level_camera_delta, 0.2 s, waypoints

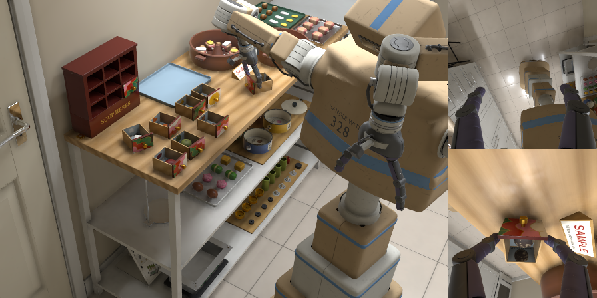R 153 1111 1835, 23 97 11, -43 0 90, 75, tips 0 -46 146, 0 46 147. L 319 740 828, 0 100 0, -68 0 73, 126, tips 0 75 146, 0 -74 147. Base. Camera 1158, 2 62 78, 100 -4 0

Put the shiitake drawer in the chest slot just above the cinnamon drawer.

R500513500500500500501t500499500i500500500 L500500500500500500500 B501500500
